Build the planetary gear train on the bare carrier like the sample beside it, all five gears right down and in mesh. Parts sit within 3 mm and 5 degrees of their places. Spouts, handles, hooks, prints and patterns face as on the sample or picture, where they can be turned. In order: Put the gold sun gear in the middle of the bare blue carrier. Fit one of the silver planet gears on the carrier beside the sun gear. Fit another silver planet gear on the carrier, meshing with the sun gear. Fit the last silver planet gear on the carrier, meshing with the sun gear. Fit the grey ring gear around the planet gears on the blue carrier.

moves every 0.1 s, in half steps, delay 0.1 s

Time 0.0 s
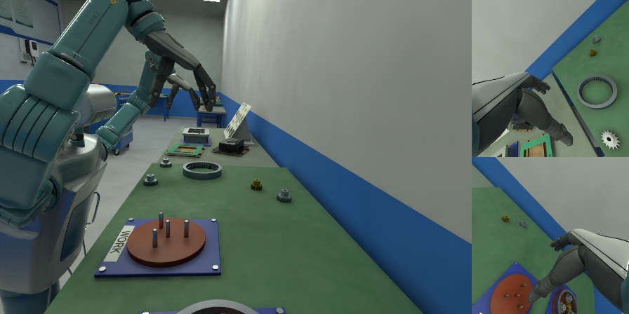C516 R470510385500600500599500516096t515488623i521606624m504606625e424518342 L445524515500600500401500483096t515512623i521394624m504394625e386525552

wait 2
R500502500 L500502500
Re499498494 Le496496503
Re499494492 Le495494505
R500500500e496492490 L500500500e493492505
Re496492488 Le493490505
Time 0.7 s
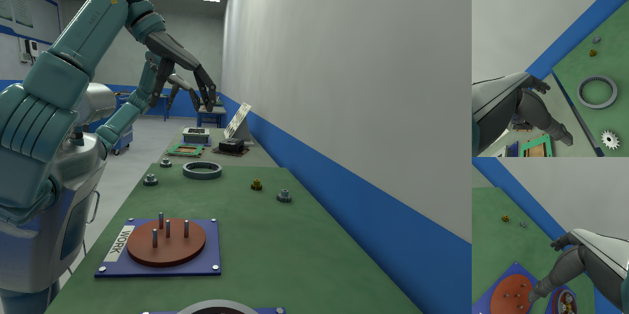C516 R470510385500600500599500517096t515488623i521606624m504606625e424517341 L444524515500600500401500483096t515512623i521394624m504394625e385524553

Re496490488 Le491488505
Re496490486 Le489486508
R500502500e494488485 L500502500e487486508
Re491486483 Le485484508
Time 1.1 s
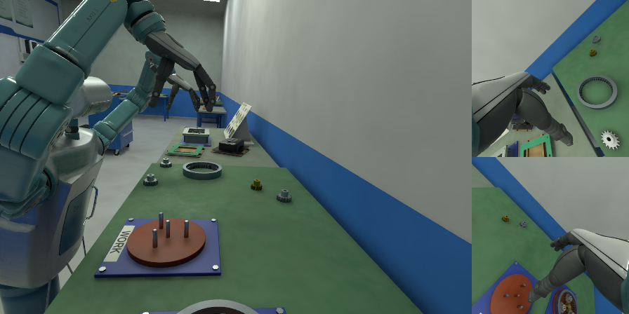C516 R470510385500600500599500516096t515488623i521606624m504606625e423515338 L445524515500600500401500483096t515512623i521394624m504394625e383521554

R502502500e491484483 Le485482508
Re491482481 Le485480508
Re489480481 Le483478509
Re489480481 Le483476509
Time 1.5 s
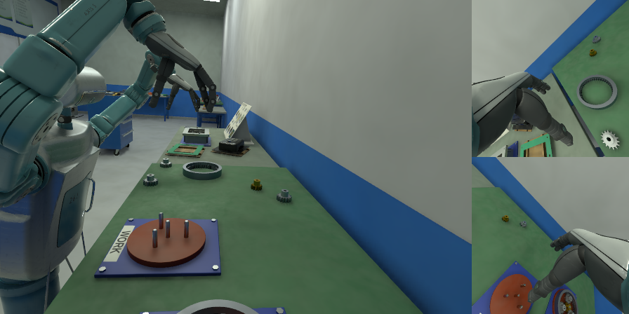C516 R470510385500600500599500517096t515488623i521606624m504606625e421511334 L445524515500600500401500483096t515512623i521394624m504394625e380517556

Re487478482 Le481476507
Re487478484 Le483476507
R500502500e490480485 Le485476506
Re488478486 Le483474507
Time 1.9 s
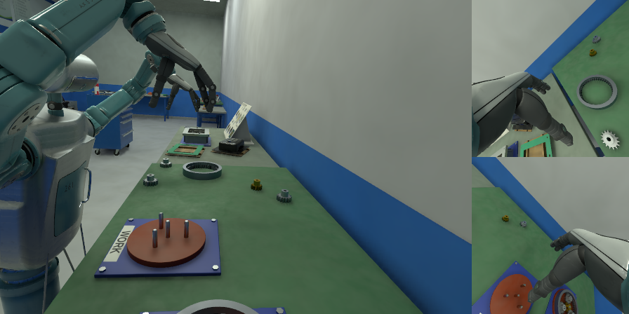C516 R470510385500600500599500517096t515488623i521606624m504606625e418506331 L445524515500600500401500483096t515512623i521394624m504394625e376511557

Re488478486 Le484474504
Re488478488 Le484476504
R500500500e488478488 Le486478504
Re488478490 Le486476504
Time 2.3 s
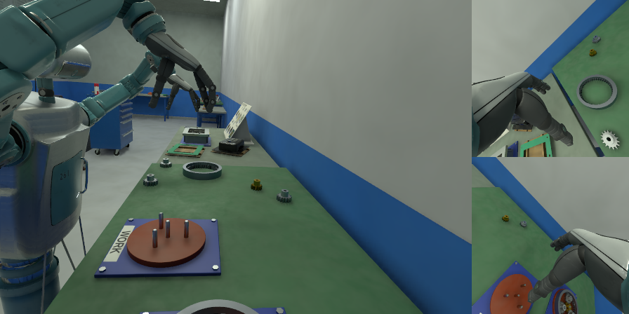C516 R470510385500600500599500517096t515488623i521606624m504606625e416502328 L445524515500600500401500483096t515512623i521394624m504394625e373506558

Re490478489 Le486476504
Re488476490 Le486474504
Re488474490 Le488472502
Re488474490 Le488472502
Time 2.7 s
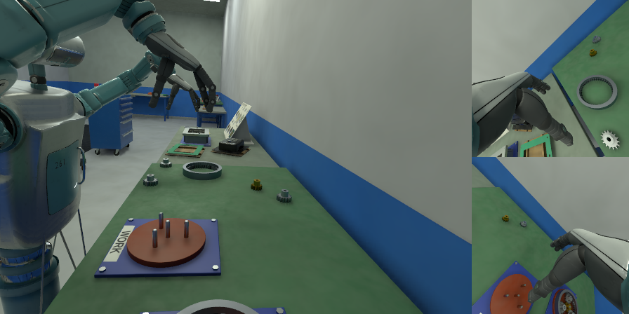C516 R470510385500600500599500517096t515488623i521606624m504606625e413497326 L445524515500600500401500483096t515512623i521394624m504394625e370500559

Re488474490 Le488472502
R500500500e488474490 Le488472502
Re489472492 Le488470502
R500498500e489472492 Le488468502
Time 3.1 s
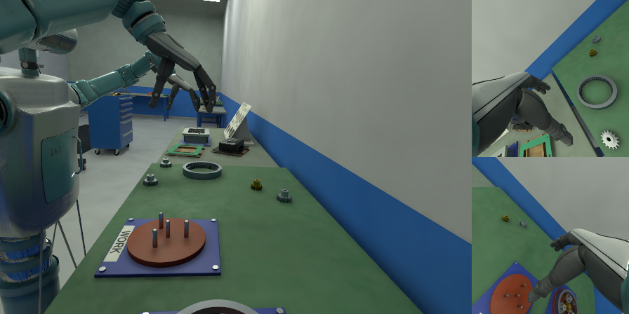C516 R470510385500600500599500517096t515488623i521606624m504606625e411491324 L445524515500600500401500483096t515512623i521394624m504394625e368494559

Re489476494 L500498500e490472502
Re491480493 Le494478501
R500500500e493484495 Le494484501
Re493484497 L500498500e494484501
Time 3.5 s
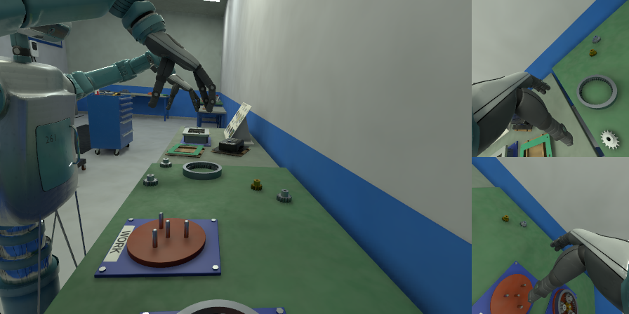C516 R470510385500600500599500516096t515488623i521606624m504606625e409486323 L445524515500600500401500483096t515512623i521394624m504394625e366489559

Re495488497 Le496488501
Re498488498 Le496488501
R500498500 L498498500
hold
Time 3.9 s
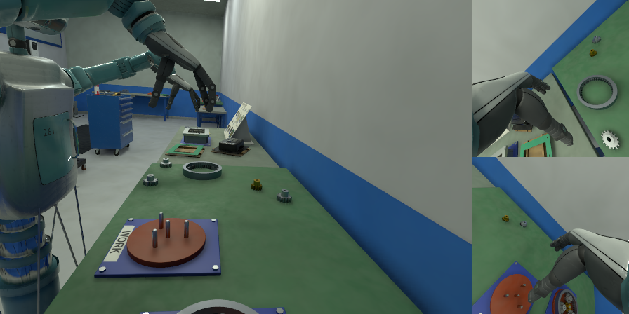C516 R470510385500600500599500517096t515488623i521606624m504606625e408484322 L445524515500600500401500483096t515512623i521394624m504394625e366487559

Re498496498 Le500496500
hold
hold
hold
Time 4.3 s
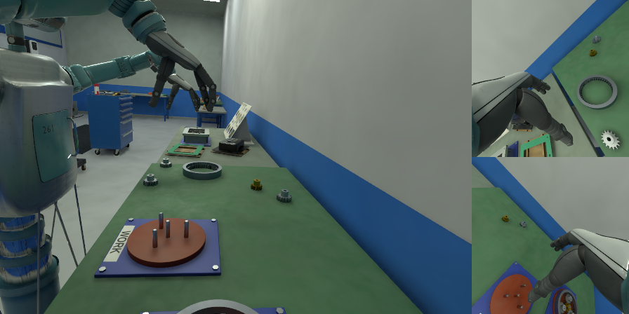C516 R470510385500600500599500517096t515488623i521606624m504606625e408483322 L444524515500600500401500483096t515512623i521394624m504394625e366486559

hold
hold
L500498500
Li501500500
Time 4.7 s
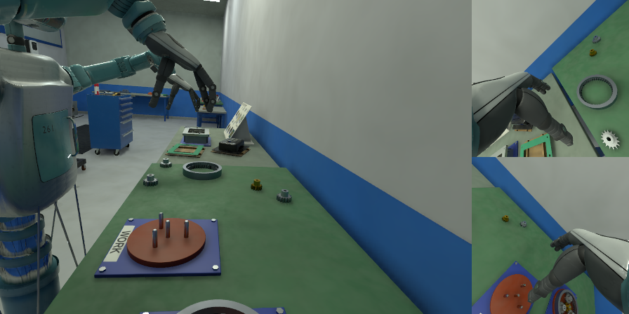C516 R470510385500600500599500517096t515488623i521606624m504606625e408483322 L445524515500600500401500483096t515512623i521394624m504394625e366486559

Li502500500m501500500
Lm502500500
Li502500500
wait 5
Ri501500500
Ri502500500m501500500
Rm502500500
Rm502500500
hold
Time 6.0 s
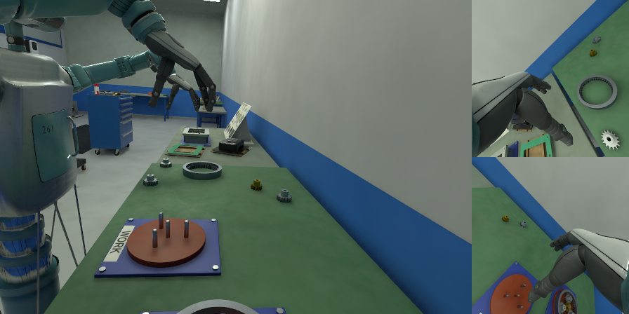C516 R470510385500600500599500517096t515488623i523606624m506606625e408483322 L445524515500600500401500483096t515512623i524395624m506394625e366486559

Ri501500500
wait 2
B501501496
B503504486
B507507473
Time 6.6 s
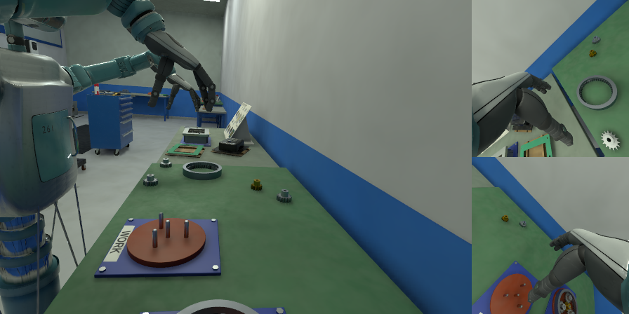C516 R469510384500600500599500515096t515488623i524605624m506606625e406483322 L446524514500600500401500485096t515512623i524395624m506394625e368486559

B510510460
B513513449
B515515440
B517516433
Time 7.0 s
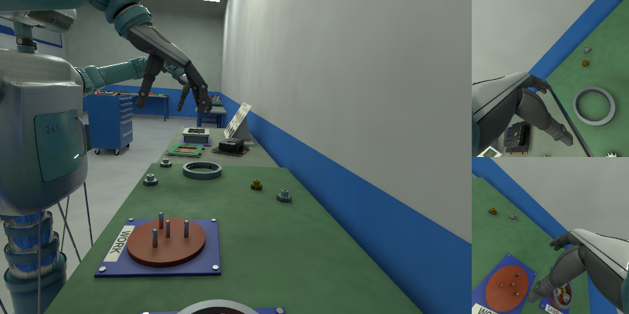C516 R466510369500600500600500500096t515488623i524605624m506606625e394483318 L463524501500600500400500500096t515512623i524395624m506394625e392486558

B518517429
B519517428
B518517429
B517516433
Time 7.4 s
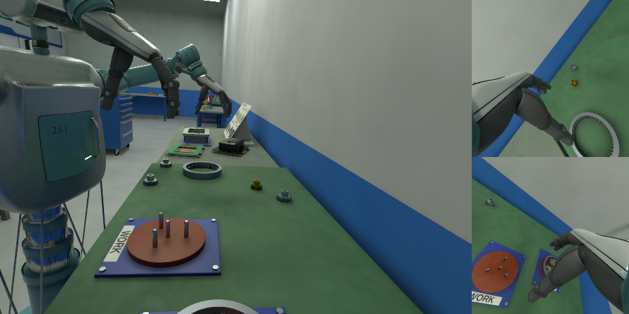C516 R456510350500600500597500477096t515488623i524605624m506606625e374483315 L483524479500600500403500523096t515512623i524395624m506394625e426486550

B515515439
B513513448
B510510459
B507507471
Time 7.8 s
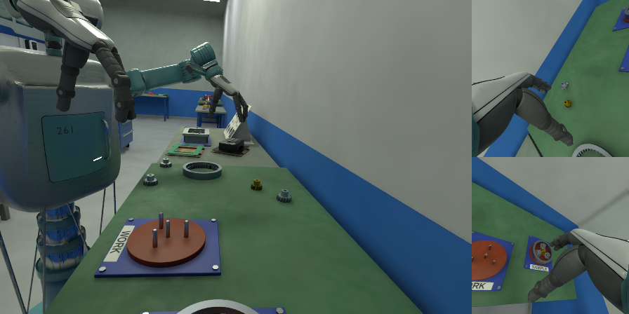C516 R446510337500600500592500462096t515488623i524605624m506606625e360483316 L494524460500600500408500538096t515512623i524395624m506394625e450486539

B504504484
hold
hold
hold
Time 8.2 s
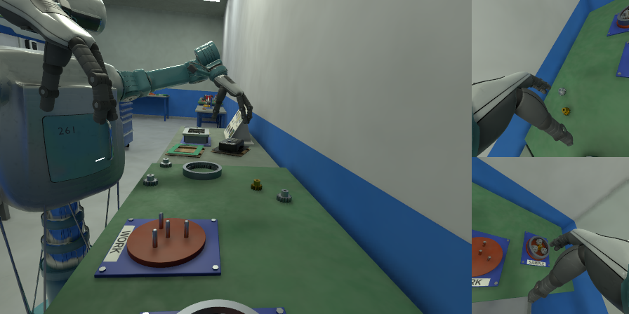C516 R444510335500600500591500459096t515488623i524605624m506606625e358483316 L495524456500600500409500541096t515512623i524395624m506394625e454486537

hold
hold
L508510501t500498501i500505501m500502500
L518524501t500493501i500511501m500508500
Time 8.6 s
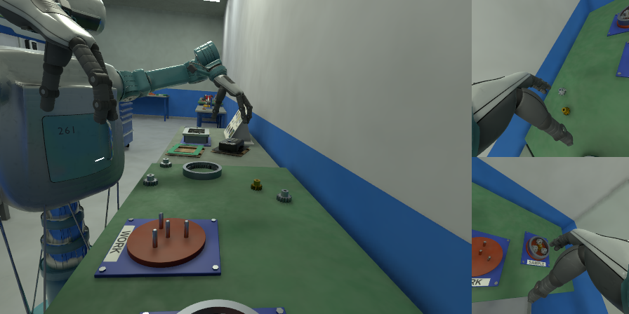C516 R444510334500600500591500459096t515488623i524605624m506606625e358483316 L496525456500600500409500541096t515512623i524396625m506394625e454487537

L535544503500502500500t500488501i500514501m500512500
L548562507500504500500t500487501i500512500m500512500
L558576507500504500500t500489501i500511500m500512500
L564582506500504500500i500511500m500512500
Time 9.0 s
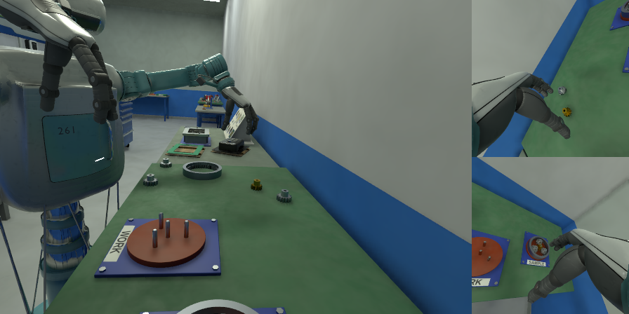C516 R444510335500600500591500459096t515488623i524605624m506606625e358483316 L505537457500600500410500543073t515497626i524412626m506408625e456492536

L566584506500504500500t500497498i500511500m500512500e514528486
L564584506500506498500t500494499i500510500m500512500e514526484
L558586507500506498500t500491500i500505500m500510500e515528479
L550588506t500490500i500504500m500505500
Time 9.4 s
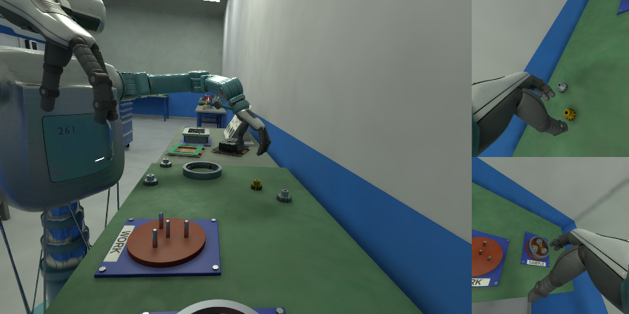C516 R444510335500600500591500459096t515488623i524605624m506606625e358483316 L519555459499600501411499546053t515491625i524424626m506422625e459498532

L533580503500502498500t500489500m500503500
L516568502500502498500t500493499i500506499m500504499
L508546501t500500499i500501500m500501500
L502530500t500500499
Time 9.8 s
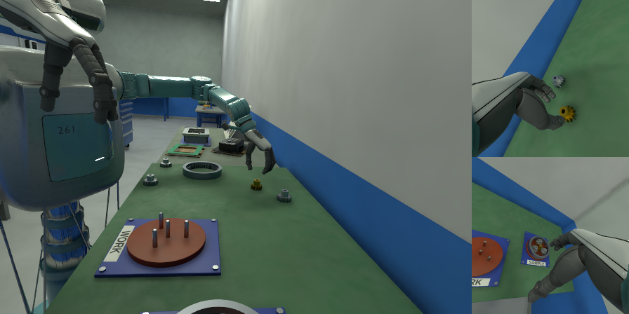C516 R444510334500600500591500459096t515488623i524605624m506606625e358483316 L523570459500600500412500547040t515482624i524428625m506427625e461504529

L500516498t500499500
L500512500
L500506500
L500504500
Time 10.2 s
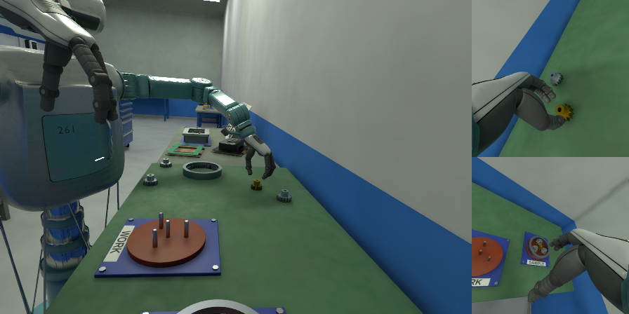C516 R444510334500600500591500459096t515488623i524605624m506606625e358483316 L523572459500600500412500547040t516481624i524426626m506426625e461505529

hold
hold
hold
L500510500498502500500
L500522500t500498500i500503500m500503500
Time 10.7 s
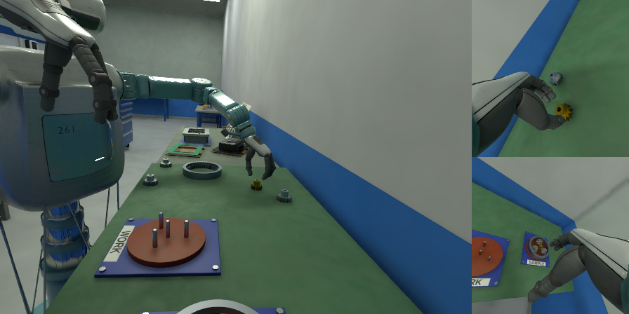C516 R444510334500600500591500459096t515488623i524605624m506606625e358483316 L523573459500600500412500548040t516481624i524426626m506426625e461506529

L498530502t500492500i500509500m500508500
L498528500t500489500i500513500m500512500
L500516500t499489500i500512500m501512500
Lt499490500i500506500m501505500
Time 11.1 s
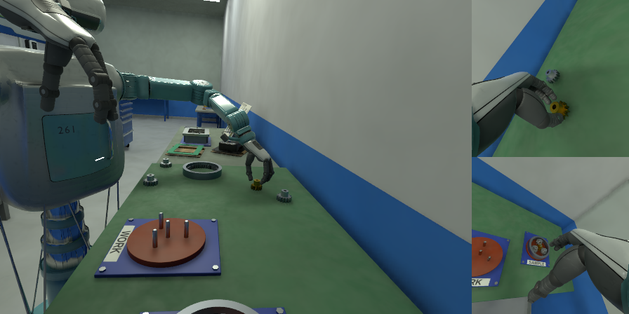C516 R444510335500600500591500459096t515488623i524605624m506606625e358483316 L523578459500600500412500548023t516473624i524436626m506434625e462508528

L500500500t500497501m500505500
Lt501490496i499507497m499506497
Lt503478491i498514495m499512494
Lt503474489i497515494m499513493
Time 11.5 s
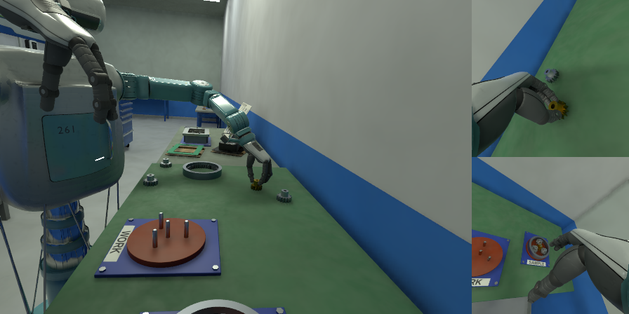C516 R444510335500600500591500459096t515488623i524605624m506606625e358483316 L523579459500600500412500548016t515470624i524440625m506438626e462508528

Lt503476491i497512496m500511495
Lt503474490i497514495m499513494
hold
Li498514495m499513495
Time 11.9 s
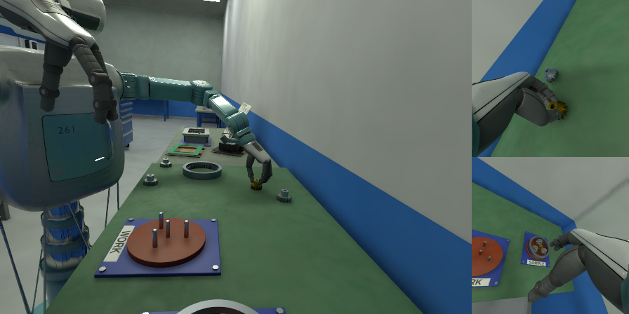C516 R444510335500600500591500459096t515488623i524605624m506606625e358483316 L523579459500600500412500548014t516469624i524441625m506439625e462508528

L500496500t502477491i498512495m500512495
L500486500t502478492i498512496m500511496
L500470498500502500500t502480493i497511497m500510496
L500444498500506500500i497510497e499468504
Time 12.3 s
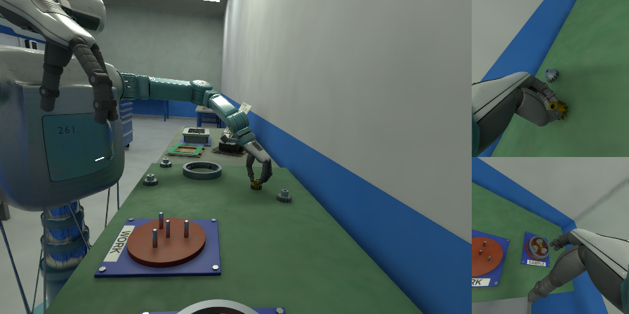C516 R444510335500600500591500459096t515488623i524605624m506606625e358483316 L523577459500600499412500548014t515469624i525441625m505439625e461507529

L497424496500508502500t502482494m500509496e497464507
L489416481500512500500t501484495i498510496e497466505
L476424463500514500500t501485495i499509496m500508496
L462448439500518500500
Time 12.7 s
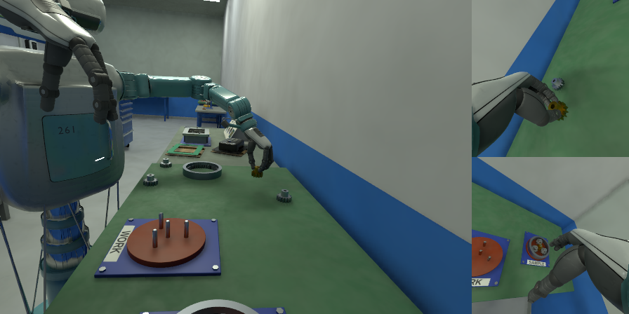C516 R444510335500600500591500459096t515488623i524605624m506606625e358483316 L522562457500600499416500554015t515470624i524441626m506439625e461500529

L449476421500520500500t501485496
L442494410500520500500t502482494i498509497m500509496
L441498408500522502500t502478493i497510497m500510496e518490449
L441498408500524502500t502477492e518490445
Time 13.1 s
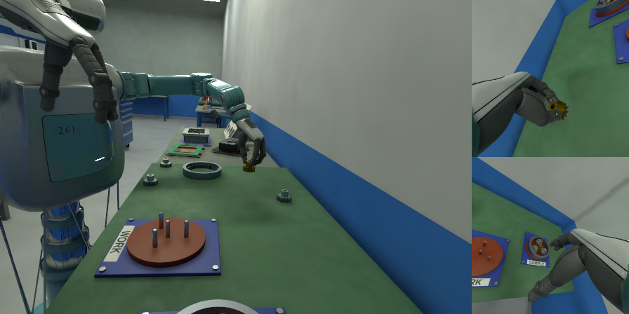C516 R444510335500600500591500459096t515488623i524605624m506606625e358483316 L511557440500600500425500566015t515470624i524441625m506439625e464498521

L441498408500524500500i498511496m500511495e515492443
L439498408500524500500t502479493i498512496m500511495e515498437
L439498408500524500500e512498433
L441500408500524500500t502481493i498511496e509498430
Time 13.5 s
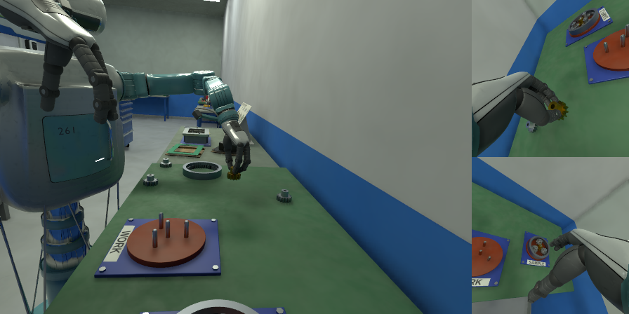C516 R444510335500600500591500459096t515488623i524605624m506606625e358483316 L498557420499600500438499578014t515469624i524441626m506439625e467497508

L441500408498524500500t502482494i498510497m500510496e507500426
L442500410498522500500m500509496e503502427
L442498410500522500500t502483495i497509497e498502423
L441498408500522500500t502484495e494502420
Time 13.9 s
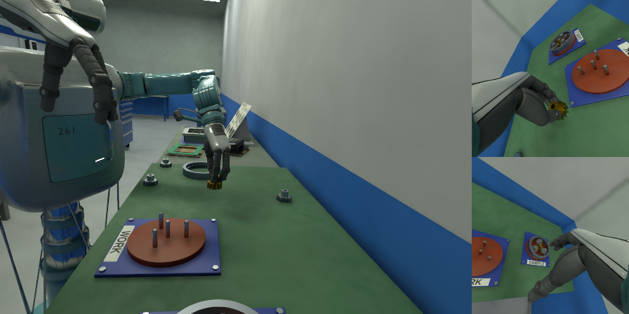C516 R444510334500600500591500459096t515488623i524605624m506606625e358483316 L486557401499600500452499588015t515470624i525441626m507439625e468497492

L441498408498522500500i498508497m499508497e489504419
L442498410498520500500t502485496e485508417
L442498412500516500500e479508416
L450506425500512500500e477508429
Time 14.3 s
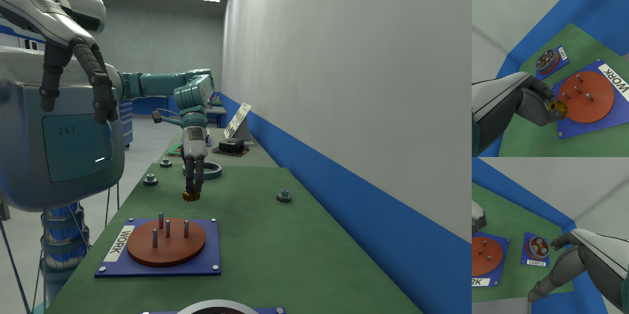C516 R444510335500600500591500459096t515488623i524605624m506606625e358484316 L473557381499600500466499594015t515470624i524441626m507439626e465499474

L463510441498510498500t502484495
L479516467498506498500
L490522487t502485496
L499518496500502500500
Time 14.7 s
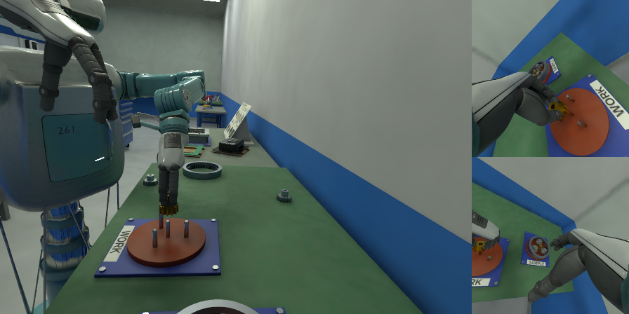C516 R444510334500600500591500459096t515488623i524605624m506606625e358483316 L466560370500600500472500596015t515470624i524441626m506439626e462501466

L500510498
L500504500
L500502502
L500502502
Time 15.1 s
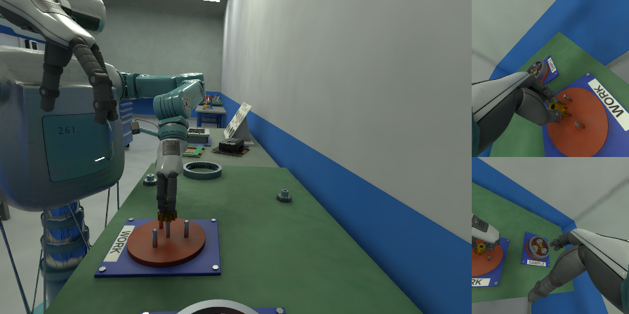C516 R444510334500600500591500459096t515488623i524605624m506606625e358483316 L466562370500600500473500596015t516470624i524441626m506439626e462503465

hold
hold
Lt501486496i499507498m500507497
hold
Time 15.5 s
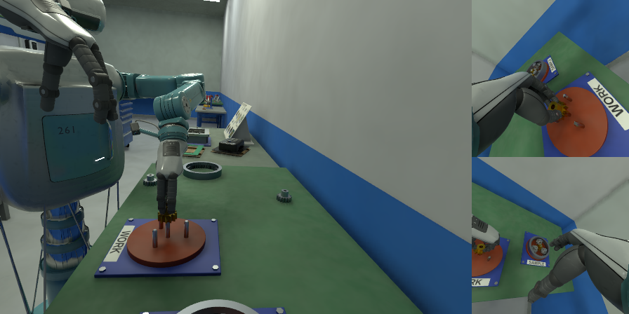C516 R444510334500600500591500459096t515488623i524605624m506606625e358483316 L466562370500600500473500596015t516470624i524441626m507439626e462503465

L502504500498498500500
L502510498
L500516498498498500500
L500518500
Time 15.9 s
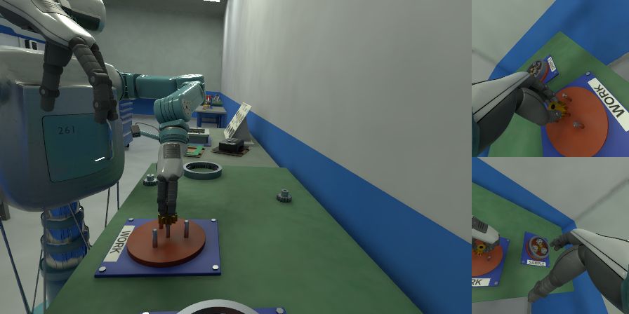C516 R444510334500600500591500459096t515488623i524605624m506606625e358483316 L466565370499600499471501596015t516470624i525441626m507439626e462504465

L500524500
L500526500
L498526500t502487496m499506497
L498522500i498506498
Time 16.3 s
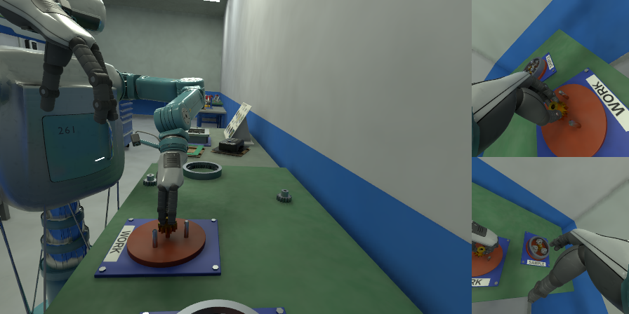C516 R444510334500600500591500459096t515488623i524605624m506606625e358483316 L466570370499600499471501596015t516470624i525441626m507439626e462507465

L500520500
L500516500t502486496
L500510500t502484495i498508497m500507497
Lt502483495
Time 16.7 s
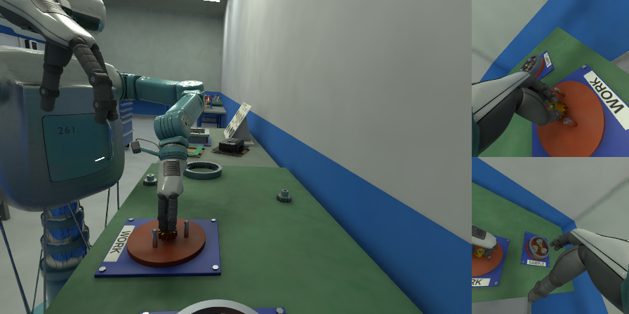C516 R444510334500600500591500459096t515488623i524605624m506606625e358483316 L466574370499600499471501596015t516470624i524441626m506439625e461509465

hold
Lm499508497
Lt501487496i499506498m499506498
Lt500495499i500502499m500502499
Lt500501500i500499500m501499500
Lt500501500i500499500m501499500
Lt500502500i499498500m500498500
Lt500502500i500498500m500498500
Lt500506500i500493500m500494500
Lt500505500i500492500m500494500
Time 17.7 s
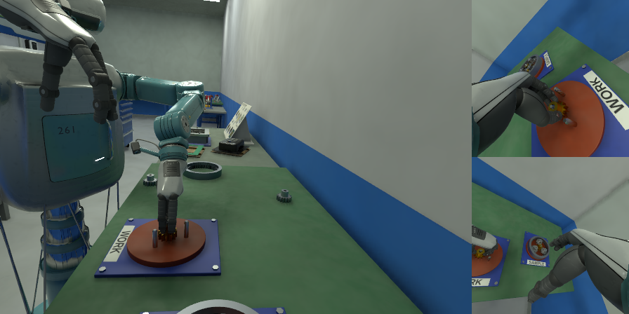C516 R444510335500600500591500459096t515488623i524605624m506606625e358483316 L466573370499600499471501596021t516473624i524438626m507436626e461509465

Lt500502500
hold
R500500502t500502501i500494501m500497500 L500498500t500498500i500499500
R498506512500496500500t500508501i500489501m500492500 L500486500e500482502
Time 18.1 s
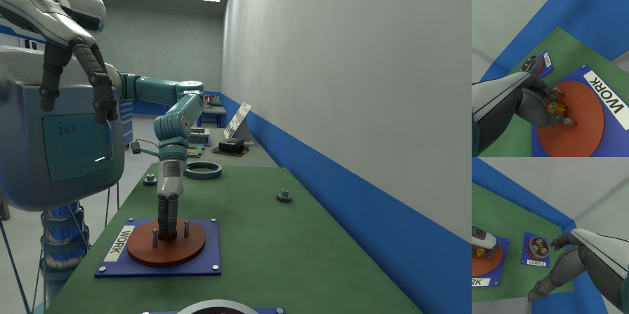C516 R444510335500600500591500459096t515488623i524605624m506606625e358483316 L466573370499600499471501596030t516476624i524431626m507431626e461509465

R496512529500492500500t500512501i500486501m500488500 L502468502t499501500i500498500m500498500e502474502
R492522554500484500500t500513501i500488500m500488500 L507446507500498500500t499505500i500495500m500495500
R490532578500478500500t500510501i500489500m500488500 L519434517500494500500
R490538593500470500500t500505499i500489500m500488500 L545450540500488500500t500504500
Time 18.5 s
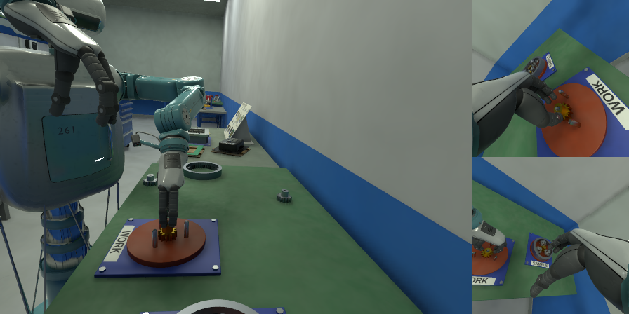C516 R443513343500600500594500467076t515501626i524590626m506594625e359484316 L467565371500600499470501595035t515478625i524428626m507428626e462503467

R489542599500466500500t500502498i500489500m500488500 L570476562500484500500
R489542599502462500500t500507499i500490500m500488500 L584494574500482500500e520490566
R489540597502462502500t500510500i500495500m500493500 L587498576500480500500
R488538591500462502500t500511500i500496500m500495500e530500508 L585500576502478500500
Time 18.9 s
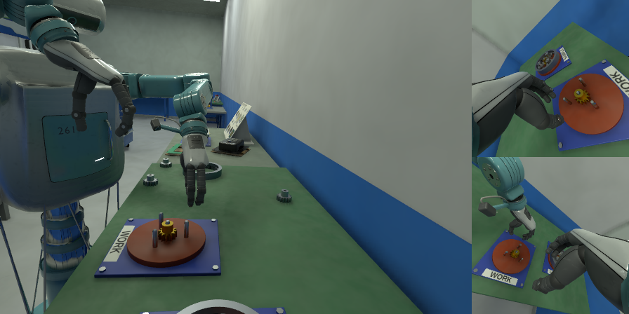C516 R441522364500600500600500492056t515507624i524577626m506579625e364486317 L482560384500600498459501591040t515480624i524426626m507426626e467501480

R489538589500462500500t500505500i500499500m500499500e532500509 L585502576502478502500
R489536585502460500500t500507499i499494499m500494499 L587500576502476500500
R490534582502460500500t500501500i500499500m500498500 L587500576502474500500
R490534580500462500500t500504500 L584500574500474500500
